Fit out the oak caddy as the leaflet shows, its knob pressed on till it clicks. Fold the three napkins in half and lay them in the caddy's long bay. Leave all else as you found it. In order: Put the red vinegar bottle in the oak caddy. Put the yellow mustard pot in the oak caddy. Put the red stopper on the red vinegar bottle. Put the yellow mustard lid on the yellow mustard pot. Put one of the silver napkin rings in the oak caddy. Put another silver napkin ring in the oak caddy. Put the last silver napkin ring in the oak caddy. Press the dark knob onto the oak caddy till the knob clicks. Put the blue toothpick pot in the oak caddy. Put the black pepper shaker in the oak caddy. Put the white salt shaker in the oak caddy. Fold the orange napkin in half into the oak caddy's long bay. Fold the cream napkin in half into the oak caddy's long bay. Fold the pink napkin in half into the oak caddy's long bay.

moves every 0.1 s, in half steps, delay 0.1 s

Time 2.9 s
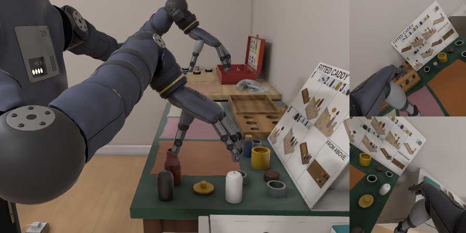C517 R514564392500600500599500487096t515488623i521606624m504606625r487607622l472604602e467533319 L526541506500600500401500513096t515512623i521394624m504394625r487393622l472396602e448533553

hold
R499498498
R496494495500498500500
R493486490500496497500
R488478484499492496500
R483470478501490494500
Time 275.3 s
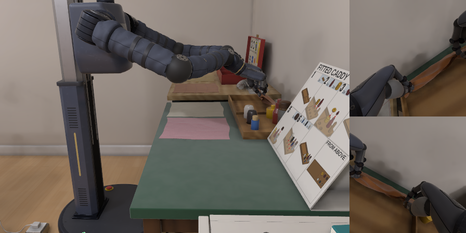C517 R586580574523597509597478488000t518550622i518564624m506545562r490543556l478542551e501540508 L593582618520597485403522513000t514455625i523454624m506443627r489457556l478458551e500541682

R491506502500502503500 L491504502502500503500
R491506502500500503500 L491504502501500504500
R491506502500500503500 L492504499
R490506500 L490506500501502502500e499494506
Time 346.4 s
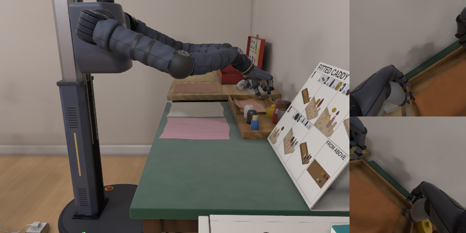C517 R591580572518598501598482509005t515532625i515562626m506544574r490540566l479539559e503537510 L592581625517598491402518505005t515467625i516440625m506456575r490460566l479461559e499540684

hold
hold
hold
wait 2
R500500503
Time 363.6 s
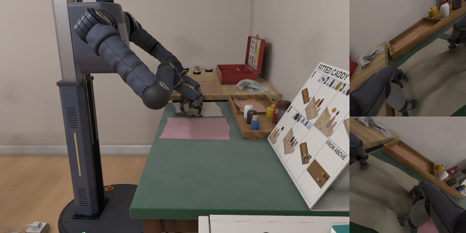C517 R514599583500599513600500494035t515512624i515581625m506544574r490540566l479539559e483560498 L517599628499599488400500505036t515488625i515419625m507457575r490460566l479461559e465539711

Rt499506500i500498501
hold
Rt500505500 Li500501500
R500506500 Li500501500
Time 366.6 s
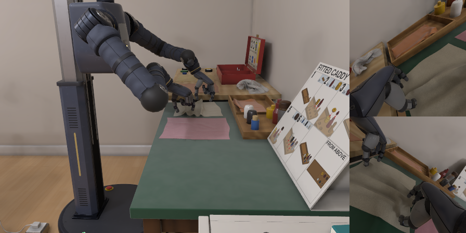C517 R507597583513598512599488494034t515513624i515580625m506544574r490540566l479539559e481562499 L532596628487599489401488506034t515487624i515420625m507457575r490460566l479461559e475539706

R497510500 L502514499
R500506500
L500504500
hold
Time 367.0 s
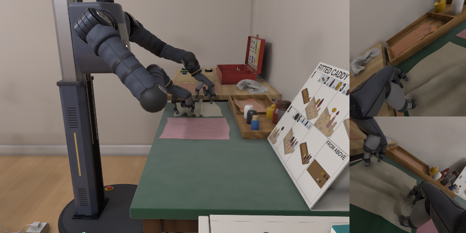C517 R507598584513598512599488494033t515513624i515580625m506544574r490540566l479539559e480563499 L532598628487599489401488506033t515487624i515420625m507457575r490460566l479461559e475540706

Rt500500501
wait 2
Rt501500500
Li500498500
R500504500 L500504500
R497504500 L501506502
R496504501 L503506500i500498501
R494504502 L504506499
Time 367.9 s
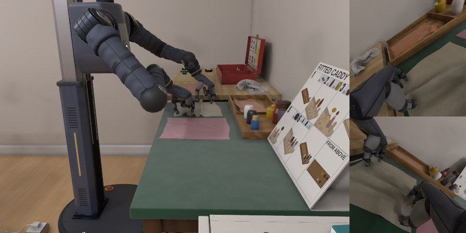C517 R507598583512599512599488494033t515514624i515580625m506544574r490540566l479539559e480563499 L533598628488599489401488506033t515487624i515421625m507457575r490460566l479461559e475541706

R491504502t500498500 L509506498i500496501
R490504503 L510506497
R490506503t500495500 L510504497i500492500
R488506504 L513504498i500490500
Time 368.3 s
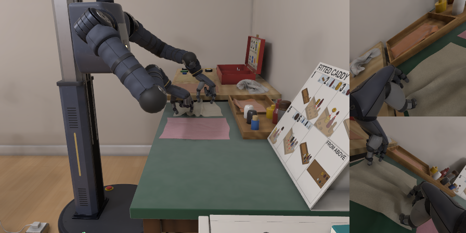C517 R505598584513598512599488494030t515517624i515580625m506544574r490540566l479539559e480564499 L534598628488599489401488506031t515487624i515425625m507457575r490460566l479461559e476541705

R487506502t501492501 L516504498i500490500
R485506504t501491501 L516504498i499490500
R485506504t500490501 L514504499i499489500
R485506504t500489501 L514504499
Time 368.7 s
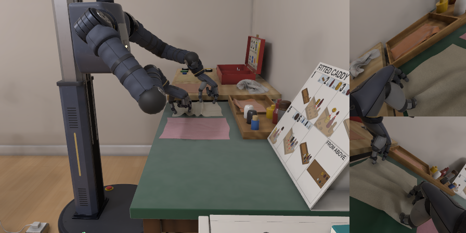C517 R503598584513598512599488494028t515519624i515580625m506544574r490540566l479539559e479565500 L537598627487599489401488506032t515486624i515423625m507457575r490460566l479461559e477541704

R484508502t500488501 L514506499i499490500
R484508502t500487501 L514506499i499490500
R485508504t500486500 L514504499
R487508502t500485500 L513504500
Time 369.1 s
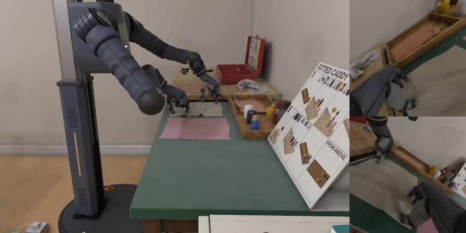C517 R500598585513598512599488494029t516518624i515580625m506544574r490540566l479539559e478566500 L539598627487599489401488506033t515486624i515421625m507457575r490460566l479461559e479542703

R488508501t500485500 L510506500i500490500
R488508501t499485500 L507504500
L507504500
hold
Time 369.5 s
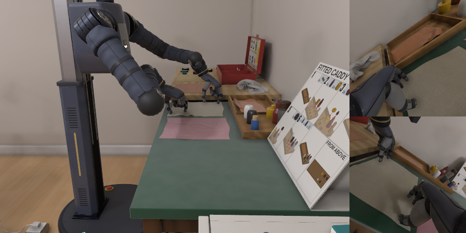C517 R499598585513598512599488494032t516515624i515580625m506544574r490540566l479539559e478566501 L541598626487599489401488506034t515486624i515419625m507457575r490460566l479461559e479542702

R496506501
Rt498486499
Li499493501
hold
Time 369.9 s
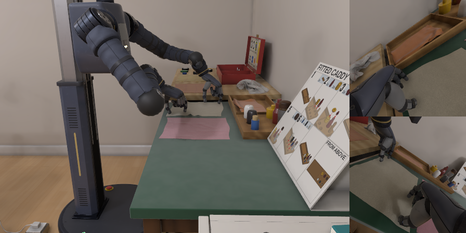C517 R498598585513598512599488494035t516511625i515580625m506544574r490540566l479539559e478566501 L541598626487599489401488506034t515486624i515418625m507457575r490460566l479461559e480542702

Rt498491500 Li499494500
hold
Rt498499500i500497500 Lt500496500i500499499
R497504500t499502500 L500502500i500504500
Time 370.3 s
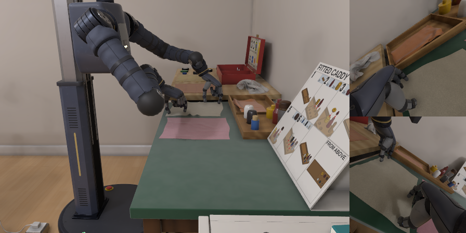C517 R498598585513598512599488494037t516509625i515580625m506544574r490540566l479539559e478567501 L542598626488599489401488506034t515487624i515419626m507457575r490460566l479461559e480542702

R499500498498498501500t499504500 L498498501500500500500t501494500i501506500m500500499
R502492499498500501500t499504500 L497490502499500498500t501500500i500501500
R507484500500500503500t499504500 L494484502499500496500t500501500i500502500
R514482499499502506500t500501500i500499500 L486482501499502496500t500501500
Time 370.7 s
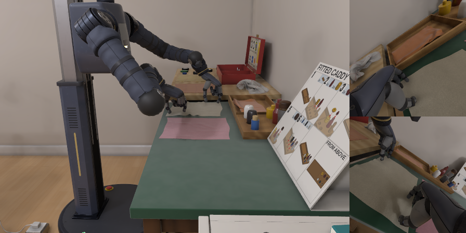C517 R498597585511599512599489494032t515513624i515577625m506544574r490540566l479539559e478566501 L541597626488599488401489506028t516482624i515422626m507457574r490460566l479461559e479542702

R523484498499504506500t500507499i501491499m500500499r500500499 L477486502499504496500
R530492497499506506500t500501500i500499500m499500500r500500501 L471492501498506494500
R533498498501506504500t500501500m499500500r500500501 L467498502500506493500
R535500497502506506500m500500501 L464502502501506494500
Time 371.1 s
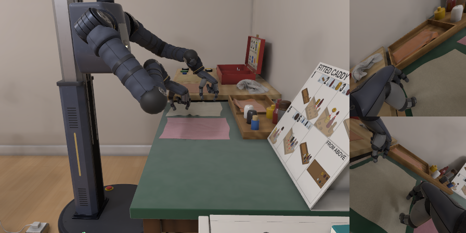C517 R504594584507599511599494491026t515517624i515574625m506543574r490540566l479539559e480565502 L536594627492599488401494509028t515483624i515424626m507457574r490460566l479461559e476540705

R536502495502506506500i500502500e512488499 L464502502499508496500
R536502495501506504500 L464502502498508494500
R535502497501506504500 L465504503498506494500
R530506497501506504500 L468508504499504496500
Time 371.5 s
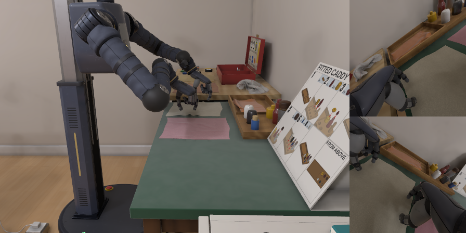C517 R511595584504599511599498487028t515517624i515577625m506543575r490540567l479539559e482563502 L529595627496599488401498514028t515483624i515424626m507457574r490460566l479461559e471539709

R525512497500504503500 L474512502500504497500
R515516496 L484516499
R508516497 L493516500
R503512500 L497512500
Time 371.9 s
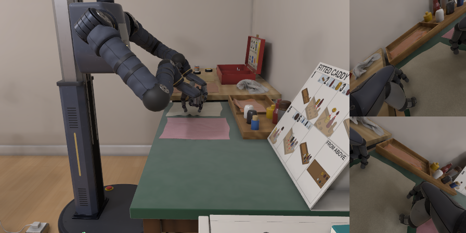C517 R516597583502599511599500484028t515517624i515577625m506543575r490540567l479539559e482563502 L524597628498599488401500516028t515483624i515424626m507457574r490460566l479461559e467538711

R500508500 L498506501
R500504500
L500502500
hold
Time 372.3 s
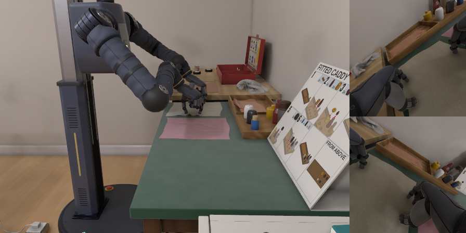C517 R516599583502599511599500484028t515517624i515577625m506543575r490540567l479539559e482563502 L524599628498599488401500516028t515483624i515424626m507457574r490460566l479461559e467539711

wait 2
R500502500 L500502500
R500506500 L500506500
R500510500 L500508500
R500512500
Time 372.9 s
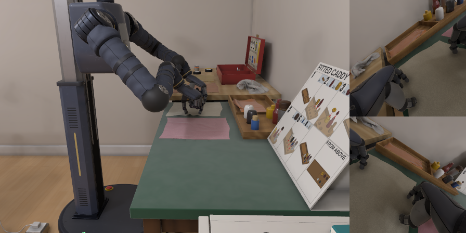C517 R516599583502599511599499484028t515516624i515577625m506543575r490540567l479539559e481563502 L524599628498599488401500516028t515483624i515424626m507457574r490460566l479461559e467539711

R500510500 L500508500
Lt499500500
R500508500t500501500 Li500499500
hold
Ri500499500
Rt501501501 L500506500
R500506500
Li500499499
hold
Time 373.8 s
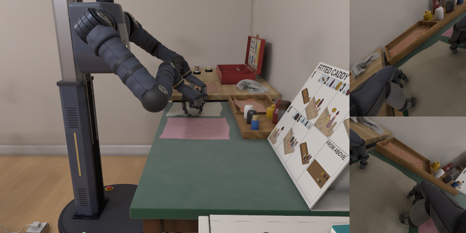C517 R516599583502599512599500484027t515517625i515576625m506543575r490540567l479539559e481564502 L524599628498599488401500516028t515483624i515423625m507457574r490460566l479461559e467539710

Rt501500500
Li500500501
Li500501501
hold
Rt501502500i500499500 Lt500499500i500502500
Rt500505500i500495500 Lt500495500i500505500
L498508501
Rt500505500i500495500 L500510500i500506500
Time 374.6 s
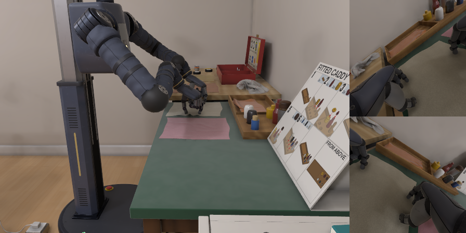C517 R516599583502599512599500485027t515518625i515575625m506543575r490540567l479539559e481564502 L524599627498599488401500516028t515483624i515424626m507457574r490460566l479461559e467539710

R502508499t500506500i500495500 L501510502t500495500i500506500
Ri500495500 Lt500499500i500507500
Rt501506500i500495500 Li501508500
Rt500507499i500495500 Lt501497499i501505499
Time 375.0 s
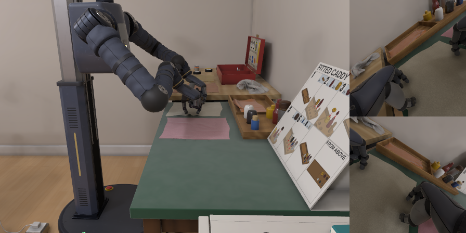C517 R516599583502599512599500485022t515519625i515569625m506543575r490540567l479539559e481564502 L524599627498599488401500517026t514483625i514426626m507457574r490460566l479461559e467539710

Rt500508499i500495500 L498508501t501484497i502516496m500500499r500500499l500500499
R504506499i500495500 Lt502473494i503526492m500500497r500500497l500500497
Rt500503500i500494500 L500508500t503469492i504528490
Ri500494500 L503506500t502477493i503518493m500500497r500500497l501500497
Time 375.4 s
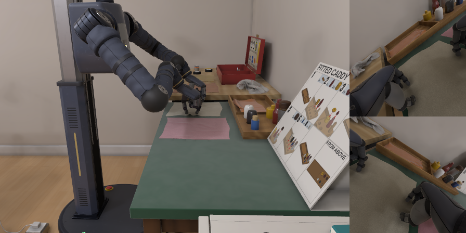C517 R516599583502599512599500485017t515522625i515565626m506543575r490540567l479539559e481564502 L524599628498599488401500516008t515472623i516442623m507457572r490460565l479461558e467539710

R499508498i501494500 Lt501485495i502512495m500500497r500500497l501499498
Ri501492499 L500504500t501484495i502513495m500500497l501499498
R497508500t500504499i501494499 L500506500t502483494i503514494m500500497r500500497l500500498
Rt501516497i502484495m500500498r500500498l500501499 Lt502482493i503516493m500500497l500500498
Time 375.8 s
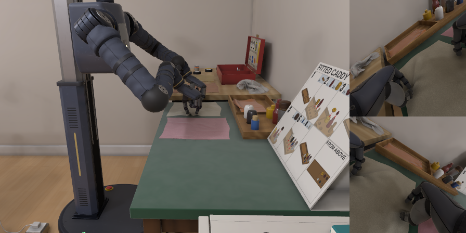C517 R516599583503599512599499484015t515522625i515561627m506543575r490540567l479539559e481564502 L524600627498599488401500517000t516463621i517448621m507457569r490460561l479460555e467539710

Rt502526493i504476490m500500497r500500497l501500498 L501508502t502481492i503518492m500500497r500499497l500500498
R498508501t503529490i506472486m500500497l501500497 Lm500500497l500499498
Rt502523491i503482490m500500497r500500497l501500497 Lt502479492i503519492
R503506500m500500497r500500497 Li502519491m500499498r499499499l500499499
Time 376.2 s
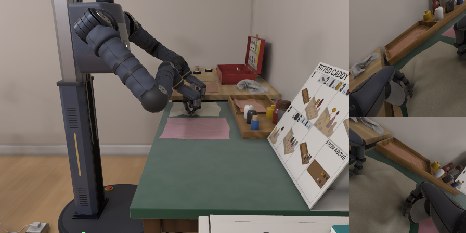C517 R516599583502599511599499484000t515533623i519547622m506544572r490540564l479539557e481564502 L524600627498599488401500517000t517463622i518449622m507457565r491459558l479460552e467540710

R503508500t503523491m500500497r500500497l500500498 Lt502478491i503520490r499499499l500499499
Rt503524491i504481490m500500497r500500497l500500498 Lt502476491i503520490m500499499
Ri504479489m500500497l500501498 Lt502476490r500499499
Rt503525490m500500497r500501497l500501498 Li504521489
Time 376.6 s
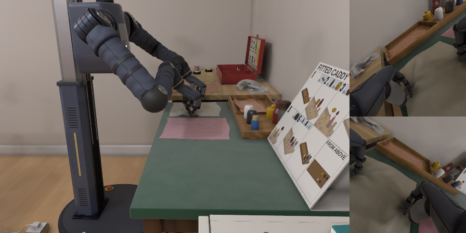C517 R516599583502599512599499485000t515534623i518547623m506544568r490540561l479539554e481564502 L524599627498599488401500517000t516463623i517449623m507456563r490458557l478458551e467540710

Ri504478489m500500497l500501498 Lt503476490i504522489r500498499
R502508499m500500497r500501498 L500508503
Rt503526490m500501498r499501498l500501499
Rt504527490i504478488m500501498l500501499 Lt502474489i504522488
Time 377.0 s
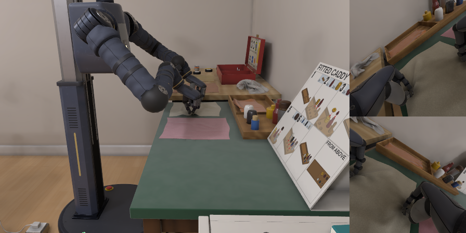C517 R516599584502599512599499485000t514533623i518546623m506544564r490541558l479540552e481564502 L524599627498599488401500517000t516463623i517450624m507455563r490457556l478458551e467540710

Rm500501499r499501499 Lt503474489
R500506497t504528489i504477487r500502499
hold
R502508499t504530488i505476486 Li504523488
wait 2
Ri505475485 L499508506
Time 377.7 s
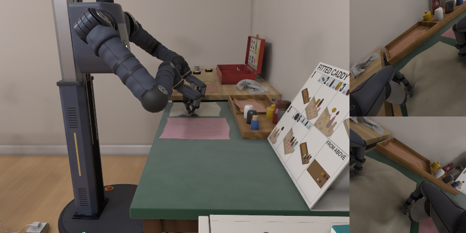C517 R516599584502599512599499485000t514534624i518546624m506545563r490543556l478541551e481564502 L524599627498599487401500517000t516464624i517450624m507455563r490457556l478458551e467540710

Lt503473488
L501508504
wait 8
L501510504
hold
hold
R503506498498502501500 L501508504
R502504496 L501504504
R502500496 L502500506
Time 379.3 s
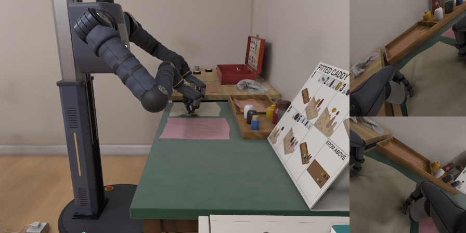C517 R516599584502599512599500484000t513535624i518545624m506545563r490543556l478541551e481564502 L524599627498599487401500517000t516464624i517450624m507455563r490457556l478458551e467539710

R502494496500502500500 L502494506502500499500
R500492497t506528488 L501494504
R500494500t508520491i503484489 L501496502
Rt508515494i503489493
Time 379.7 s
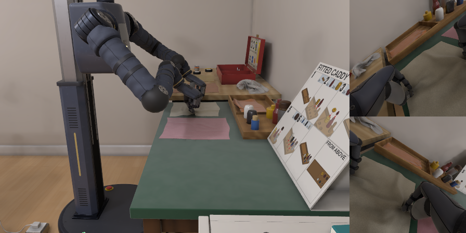C517 R516598583502599512599500483000t510549619i520533618m506545563r490543556l478541551e481564502 L524598628498599488401500517000t516464624i517451624m507455563r490457556l478458551e466539711

R500498500 L500498500
Li505524487
Rt508515493 Lt504478490i504520489
hold
Lt503503502i499494502m500500502r500501502l500501502
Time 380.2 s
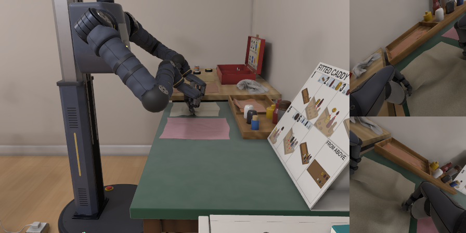C517 R516598583502599512599500483000t510549620i520534619m506545563r490543556l478541551e481564502 L524598628498599488401500517000t512459622i517453623m507455563r490457556l478458551e467538711

R500500500 L500500500t503499502i499498501m499501511r500503510l501503509
Lr500503510
R500496500 L500498500t502495500
R500492500 L500494500t502494500i501503500m500500503
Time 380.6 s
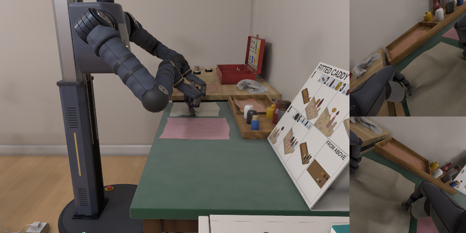C517 R516598583502599512599500483000t510549619i520534619m506545563r490543556l478541551e481564502 L524598628498599488401500517000t513460624i517448625m506457573r490460565l479461559e467538711

R500488500i503487491 L500488500t502494500
R500486500 L500484500t502494500i501504499
R500484500 L500482500t502492498i501507498
R500482500i502491494 L500482500t503482493i502518493m500500497r500500498l500500498
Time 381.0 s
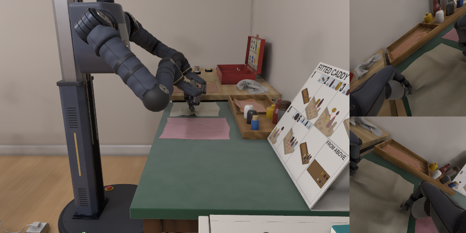C517 R516595583502599512599500483000t510549619i520534618m506545563r490543556l478541551e482563502 L524595628498599488401500517000t513459626i517448626m506457574r490460566l479461560e467538711

R500482500 L499484498t502497499i500502500r500500497l500500497
R500486500 L499486498t502491496i500509497m500500497r500500497
R499492498t508512495i502493496m500501499r500501499l500501499 L500490500499500498500t502497498i498503499m500500497r500499498l500499498
R500496500t506504500i501500499m500501497r500501498l500501498 Li499503499
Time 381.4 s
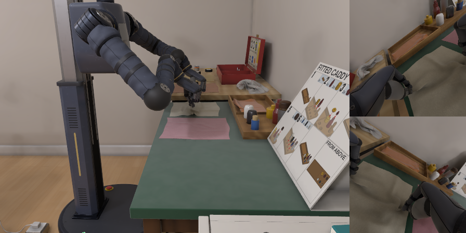C517 R516592583502599512599500483000t510549619i520534619m506545563r490543556l478541551e483562503 L524592628498599488401500517000t513458625i518448626m506457571r490460563l479461557e467536712

R500498500t505496503i499508502 Li500503499m500500499
Rt504492505i499512504m500500499r500500499l500500499 Lt502495498
Ri500511505m500499504r500499502l501499502
Rm500498505r500498504l501498504 Lt502496498i500502499
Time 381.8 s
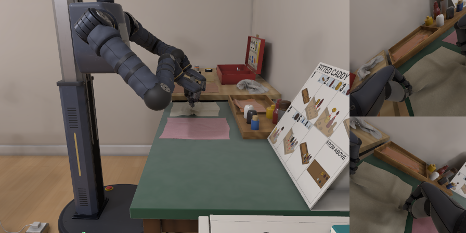C517 R516591583502599512599500483000t508547621i519538619m506546560r490544554l478542549e483562503 L524591628499599488401501517000t513460624i518449625m506457570r490459562l479460556e467536712

Rm500499505r500498504
Rt505494502i501507503m500499504r500499503l501499503 Lt502496499i500500499m500500501
Rt504494502r500500502 Lt502496499i500499500m500500502r500500501l500500501
hold
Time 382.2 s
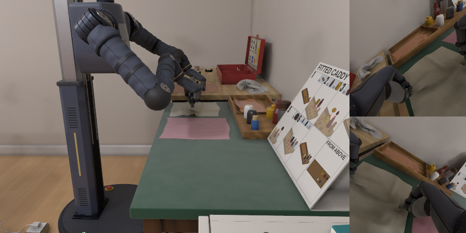C517 R516591583502599512599500483000t509547622i520540620m506544567r490542559l479540553e483562503 L524591628499599488401501517000t513461624i518451625m506457570r490459562l479460556e467536712

Rm500500501r500500501l500500501 Li500498501r500500502
Rt503494502 Lm500500501l501500501
Ri501506503
Lt502494498i501502499m500500499r500500499l501500500
Rt503493502i502506503m500500501r500499501 Lt501497499i501500500m500500499
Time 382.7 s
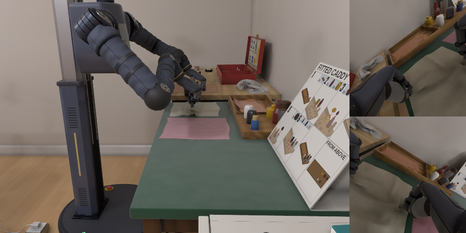C517 R516591583502599512599500483000t509545622i520542621m506544568r490542560l479540555e483562503 L524591628499599488401501517000t513460624i518449626m506457572r490459564l479460558e467536712

Rt502486503i501514504m500500503r500500502l500500502 Lt501507500i499490501m500500501r500501500l500500501
R500502500502498499500t502479502i500524503m500500505r499500503l500500503 L497500500t501518500i498478502m500500503r500500502
Rt502481501i498525501m500500505r499501503l500500503 L497502500500498500500t501520500i498475501l500500502
R502504499500498500500i497517500r500500502 L494502499i498481499r500500502
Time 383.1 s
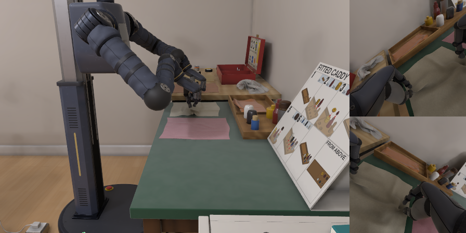C517 R516591583502599512599500483003t511532625i522556625m506544571r490541562l478540556e483562503 L524591628499599488401501517002t514466624i517442627m506457573r490460564l479460558e467536712

R504506499498496501500t502495500r500500502l500500501 L493504498500498500500t500506500i499493498
R504506499i498502500l500500501 L492506499500496500500i499500499
R504508499501496502500i498500500r500499501 L492506499
R503510500501496502500t501500499i497500500r500499501l501499501 L492506499501496502500t501499500
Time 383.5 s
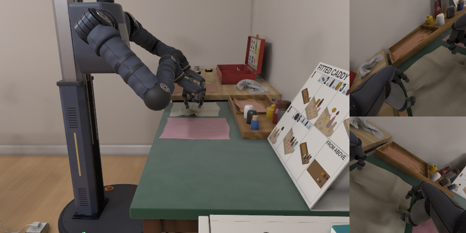C517 R517592583502599512599500486022t513521625i518573625m506544574r490542565l478540558e483562502 L522592628499599488401501514025t514480624i516425626m506457574r490460566l479460560e466537712

R502510499500496500500 L493508500501496502500
R502508499 L494510499500496500500i500501500
R502510499t501500500 L496510501t500499500
R500510500i499499500 L497510500
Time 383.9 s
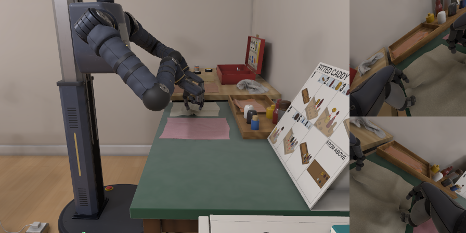C517 R517594583501599512599500488022t514521624i516573625m506544574r490541566l479539559e482562501 L521594628499599488401501512024t515480624i516426626m506457574r490460566l479460560e466538711

R498510501t501500500 L498512501
R500510500 L499512498
R500508500 L499510498
R500506500 L500506500
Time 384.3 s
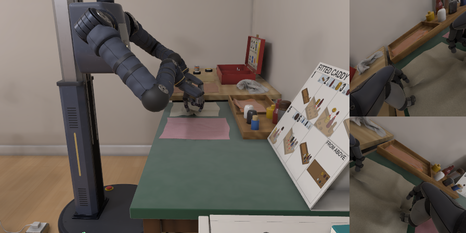C517 R517597583501599512599500488022t514521624i515573625m506544574r490541566l479539559e482563501 L521597628499599488401501511023t515479624i516427626m506457574r490460566l479460560e465539711

R500504500 L500506500
R500504500
L500502500
L500502500
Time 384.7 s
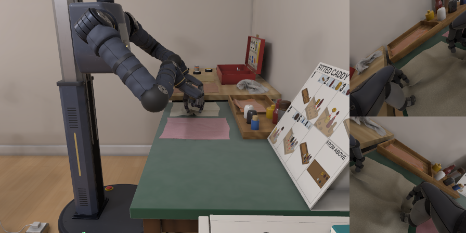C517 R517598583501599512599500488022t515521624i515573625m506544574r490541566l479539559e481563500 L520598628499599488401501511023t515479624i516427626m506457574r490460566l479460560e465540711

hold
hold
hold
R500502500 L500502500
R500506500 L500506500
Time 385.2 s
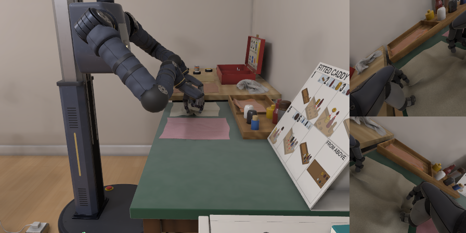C517 R517598583501599512599500488022t515521624i515573625m506544574r490541566l479539559e481563500 L521598628499599488401501511023t515479624i516427626m506457574r490460566l479460560e465540711

R500506500 L500510500
R500506500 L499510498
L499510498
R500504500 Li499501499
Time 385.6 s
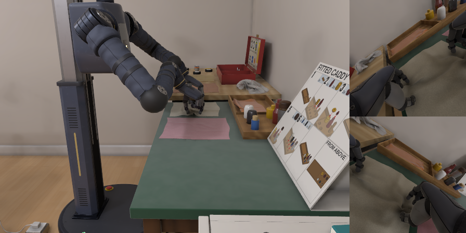C517 R517599583501599512599500488022t514521624i515573625m506544574r490541566l479539559e481564500 L521599628500599488401501511023t514479624i515427626m506457574r490460566l479460560e465540711

R500506500 L500508500
Lt501500501
R500506500t501500500 L500506500
Lt501495500i501505500m500500499r500500499l500500499
L500506500t501490498i501510498m500500497r500500497l500500497
Li501509499
